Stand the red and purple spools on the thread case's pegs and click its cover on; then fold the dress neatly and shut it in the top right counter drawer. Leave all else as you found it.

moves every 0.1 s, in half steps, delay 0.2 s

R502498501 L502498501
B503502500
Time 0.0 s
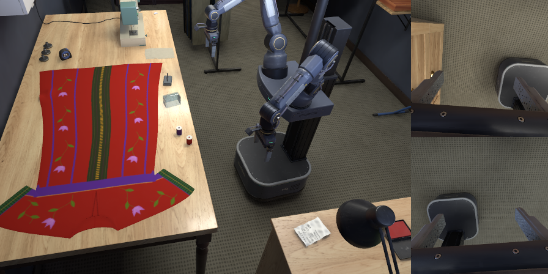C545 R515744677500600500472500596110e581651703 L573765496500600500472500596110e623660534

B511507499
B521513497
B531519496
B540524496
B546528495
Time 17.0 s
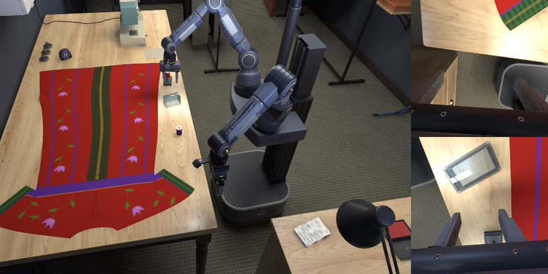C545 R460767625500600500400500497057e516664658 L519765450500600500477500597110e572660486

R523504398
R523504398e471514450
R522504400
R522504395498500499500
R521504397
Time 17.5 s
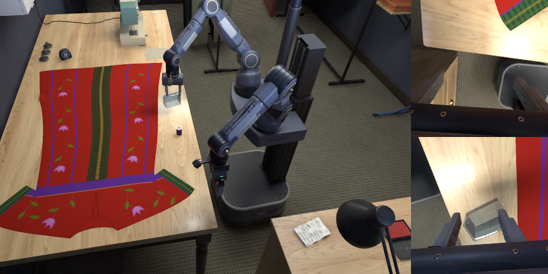C545 R466769597500600500400500497057e509666645 L519765450500600500477500597110e572660486

R524504396
R523504398
R522504400
R522504404
R518504422
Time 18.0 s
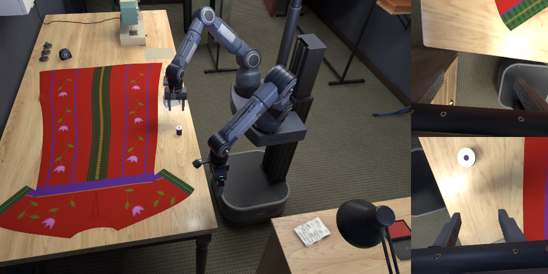C545 R471770568500600500400500497057e504670627 L519765450500600500477500597110e572660486

R513502440
R507500472
hold
hold
hold
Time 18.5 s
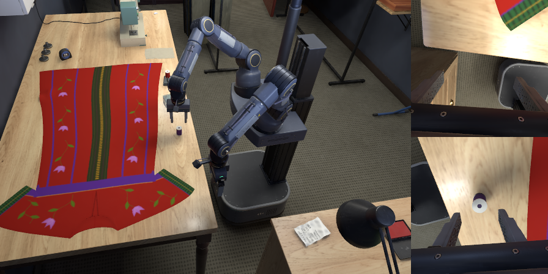C545 R475771549500600500400500497057e503675612 L519765449500600500477500597110e572660486

hold
hold
R503498504
R502498505
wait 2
R502504501
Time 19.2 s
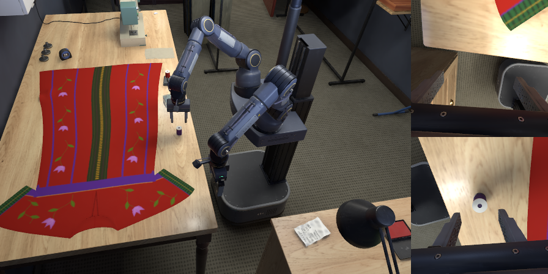C545 R475771550500600500400500497057e503675613 L519765450500600500477500597110e572660486

R502528501
R502554501
R502564501
R500560500
R501554503
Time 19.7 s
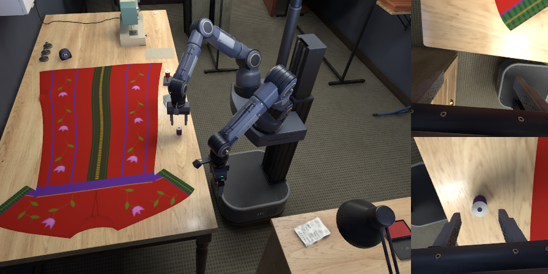C545 R476778549500600500400500497057e501677611 L519765450500600500477500597110e572660486

R501544503
R501524503
hold
hold
R501498503500500500460
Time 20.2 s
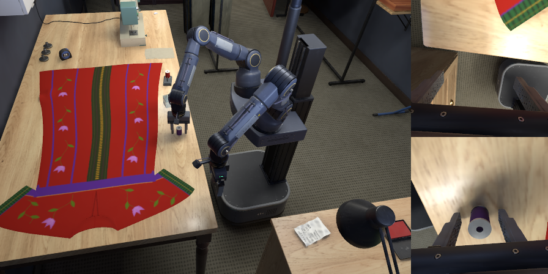C545 R475791549500600500400500497057e498684607 L519765450500600500477500597110e572660486

R501498503500500500460
R502500501500500500460
hold
R501498503500500500460
R501498503500500500462
hold
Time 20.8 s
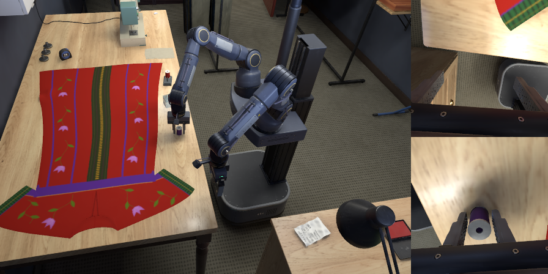C545 R475791549500600500400500497030e498684607 L519765450500600500477500597110e572660486

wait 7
R501492503
R501466503
R503436504
R500410509
R498406523e518458542
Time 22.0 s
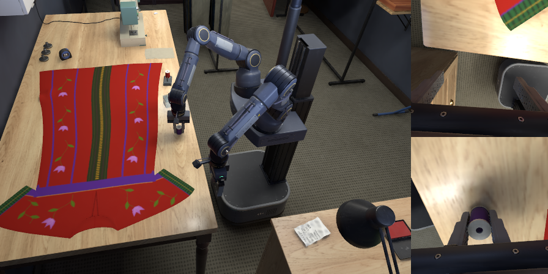C545 R475788549500600500400500497029e499683608 L519765450500600500477500597110e572660486

R489432555e512466559
R482468589
R478492605
R480500606
R481504604
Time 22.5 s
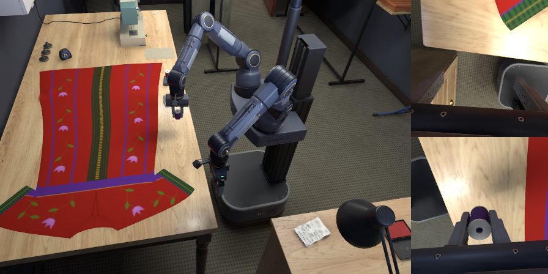C545 R473770561500600500400500497029e503672622 L519765450500600500477500597110e572660486

R478506605
R477506607
R479504608
R480504606
R479504603
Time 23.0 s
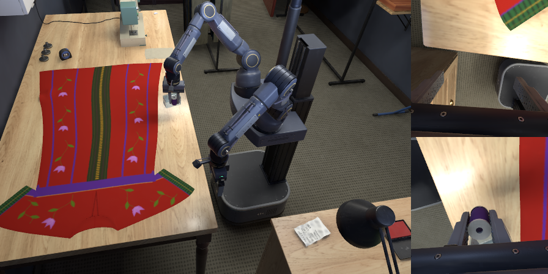C545 R466771589500600500400500497029e506668640 L519765450500600500477500597110e572660486

R478504605
R480504606
R480504606
R477504607
R477504607
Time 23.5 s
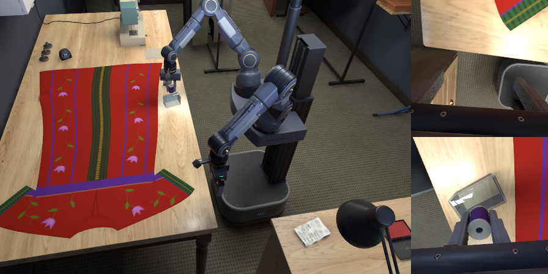C545 R460772618500600500400500497029e511667655 L519765450500600500477500597110e572660486

R479504608502502501500
R479504603
R480504601
R483504585
R488502561e502518528
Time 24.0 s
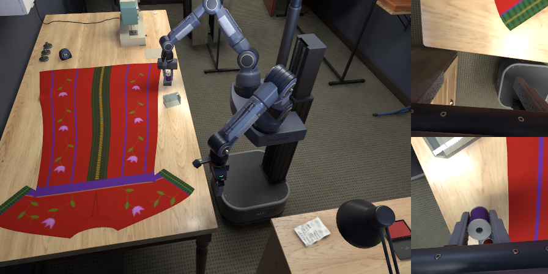C545 R454774647500600500400500498029e515669666 L519765450500600500477500597110e572660486

R494500535e500512518
hold
hold
hold
hold
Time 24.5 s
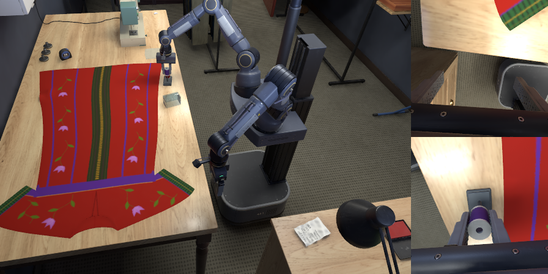C545 R451775661500600500400500498029e515673672 L519765450500600500477500597110e572660486

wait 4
R501502498
R501506498
R503508499
R503510499
R503510499
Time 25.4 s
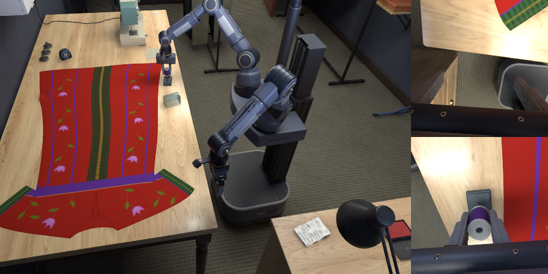C545 R451775661500600501400500498029e515673672 L519765450500600500477500597110e572660486

R503510499
R502510501
R502510501
R502510501
R502510501
